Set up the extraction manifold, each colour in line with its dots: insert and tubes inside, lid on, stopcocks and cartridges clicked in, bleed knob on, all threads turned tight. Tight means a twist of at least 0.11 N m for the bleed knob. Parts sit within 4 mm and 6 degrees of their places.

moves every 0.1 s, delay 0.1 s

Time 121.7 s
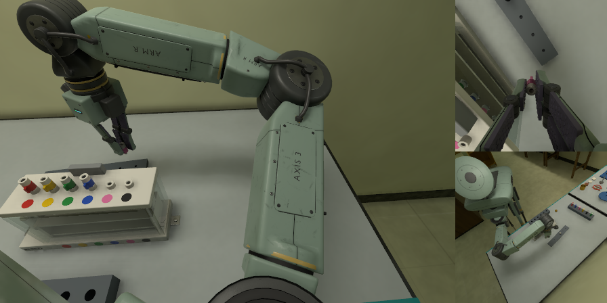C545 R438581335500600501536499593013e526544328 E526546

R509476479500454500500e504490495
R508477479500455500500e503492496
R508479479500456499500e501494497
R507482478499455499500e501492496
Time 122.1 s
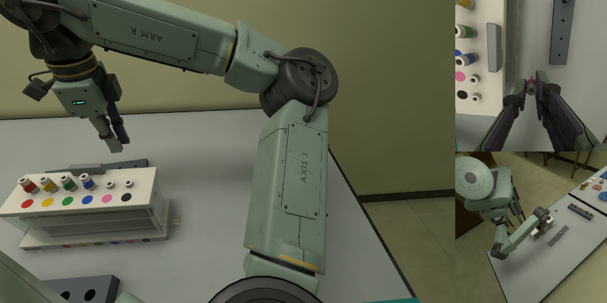C545 R442571326499600501473499596013e527542327 E526546

R507485478499457499500e501495498
R506488477500458500500e502493496
R504493478500461500500e500498499
R503496480500463500500e500497498
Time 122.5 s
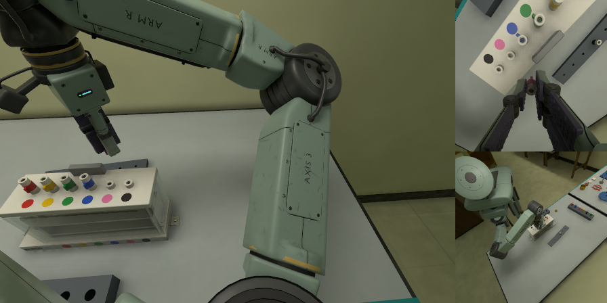C545 R445564317500600501422499562013e528539325 E526546

R502500481499465500500e500498499
R501504483499469499500e497503502
R499508485500474500500e496506504
R497511488500478500500e500499500
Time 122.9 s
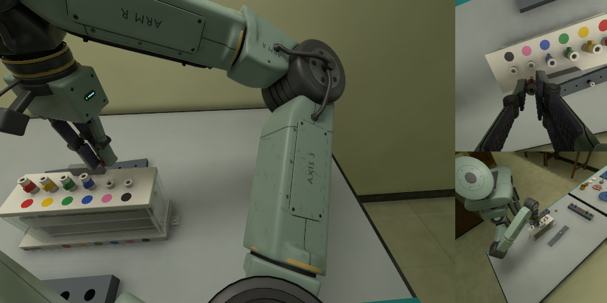C545 R446564309500600500402500518013e527539325 E526546

R497511492500484500500e502498499
R498509496500490500500
R499506499
hold
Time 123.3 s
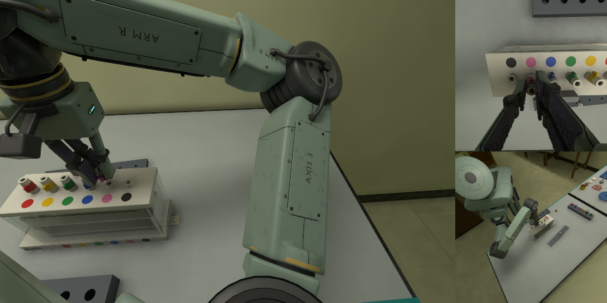C545 R445568305500600501400500493013e527540326 E526546

hold
hold
R500503500
R501506501
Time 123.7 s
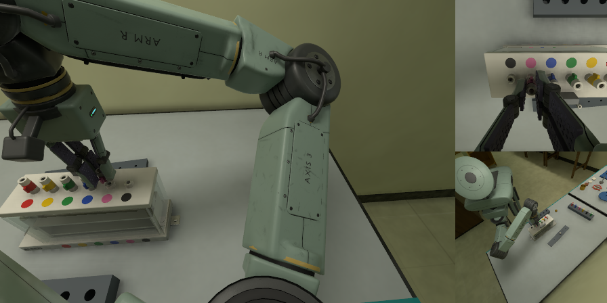C545 R445569305500600500400500492013e527540326 E526546

R501509501
R500510500499500500500
R500514500
R500517500
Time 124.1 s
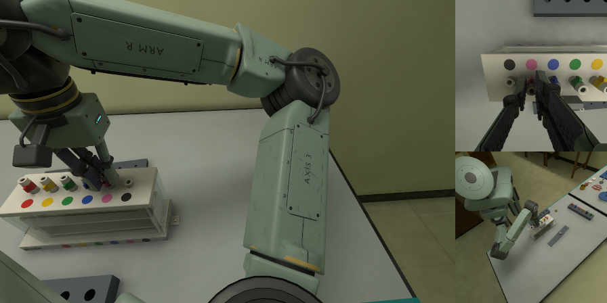C545 R445572305500600500400500492013e528542326 E526546

R500518500
hold
hold
hold
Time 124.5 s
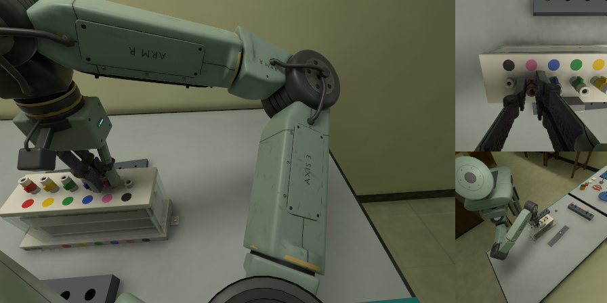C545 R445573306499600500400499492012e528543327 E526546

R500507500
R500501500499500499510
R500499500500500499508
hold
hold
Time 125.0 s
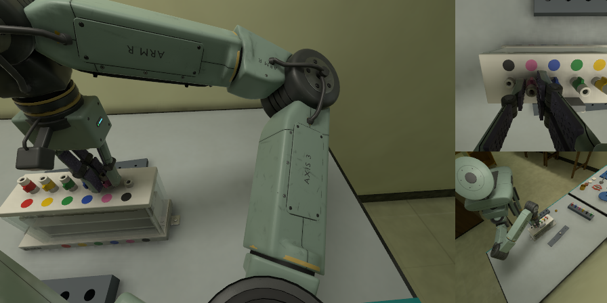C545 R445573305500600500400500492020e528542326 E526546

hold
hold
R500492499499499500500
R500484499
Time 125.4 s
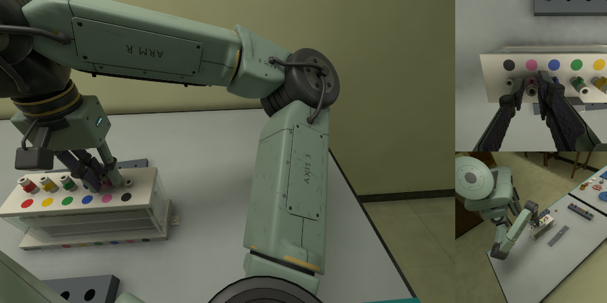C545 R445573305500600500400500492020e528542327 E526546

R500481500500501500500
R499483503501505500500
R493489509500512500500
R486493515500519500506
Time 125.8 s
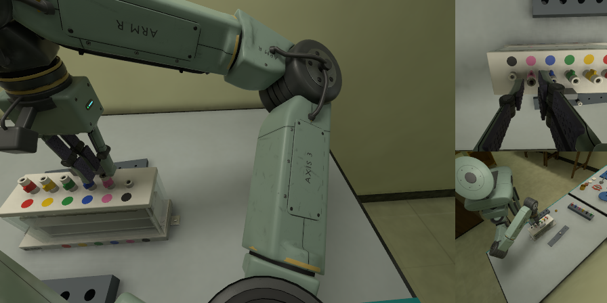C545 R445566306500600500400500496020e527539325 E526546

R480496521500527500500
R477497524500532500500
R476499526500537500500e484487496
R475502527501541500500e480496501
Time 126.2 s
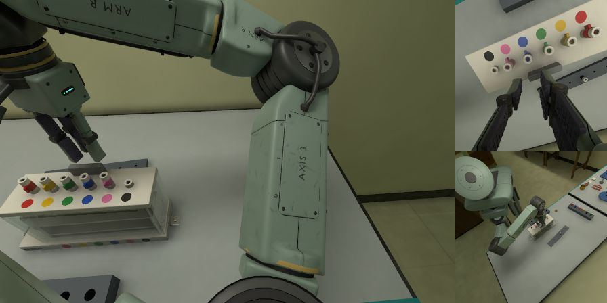C545 R436564315500600499407501536026e522533323 E526546

R475507526501543501500e479502504
R475511525501546501500e479507506
R476515523501547501500e481504504
R476519522501548500500e479510507
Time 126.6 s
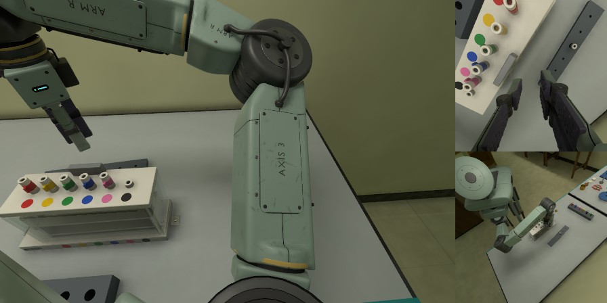C545 R426567325500600500445500584026e514532324 E526546

R477523519500548500500e480510506
R477526517500549501500e482506503
R478528515501548501500e483510504
R478528512501547500500e482514506
